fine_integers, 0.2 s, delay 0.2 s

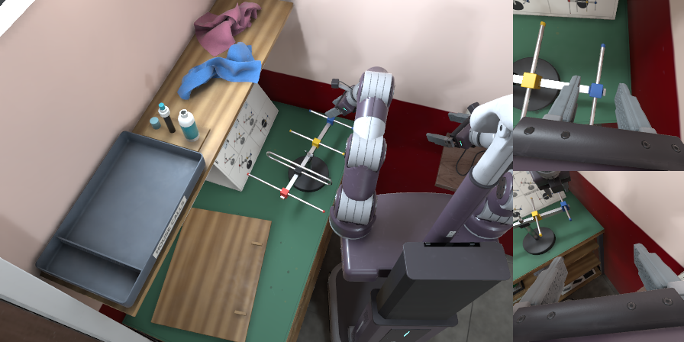R 357 -114 334, 64 51 -57, 67 -73 10, 94. L 536 209 221, 29 49 -82, 87 -50 1, 50. Base. Camera -467 349 1475, 51 9 -86, 3 -100 -9
35662,-11387,33434,-23820,-9966,-12906,9400,53555,20905,22096,-23823,-13787,-7476,4968,0,0,0

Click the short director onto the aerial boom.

35665,-11436,33428,-23827,-9970,-12909,9400,51256,16854,27170,-23810,-13791,-7426,4968,1,-1,-1
